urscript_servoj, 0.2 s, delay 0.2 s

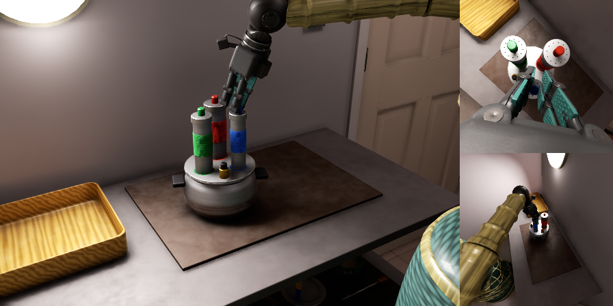R joints 152 27 52 99 129 66 37, 717 -47 315, 36 12 -92, 29 -96 -1, 17. Torso joints 403. Base. Camera -68 653 702, 67 -59 -45, -66 -75 -2
servoj([2.6591, 0.4683, 0.9146, 1.7266, 2.2550, 1.1577, 0.6433])
rq_move(217)
set_torso([0.403])
set_base([0.000, 0.000, 0.0000])

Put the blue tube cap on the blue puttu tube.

servoj([2.6555, 0.4664, 0.9149, 1.7241, 2.2593, 1.1630, 0.6412])
rq_move(183)
set_base([0.000, 0.000, 0.0003])
